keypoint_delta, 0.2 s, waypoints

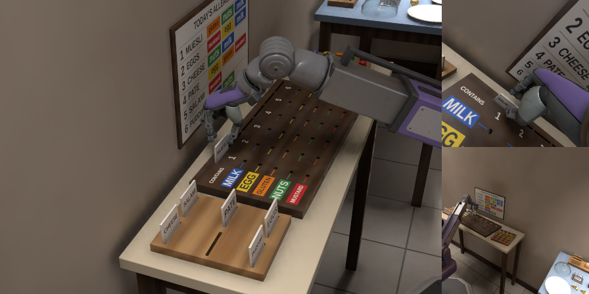R -15 672 1104, -3 100 1, -93 -3 37, 26, tips 15 26 122, 24 67 123, 6 67 123, -8 30 71, -17 31 63. Base. Camera 742, -1 54 84, 100 2 0

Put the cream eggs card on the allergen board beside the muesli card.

R508484479506500498495500502t500498500i500503500m501503500r500501503l500500505 B500500500
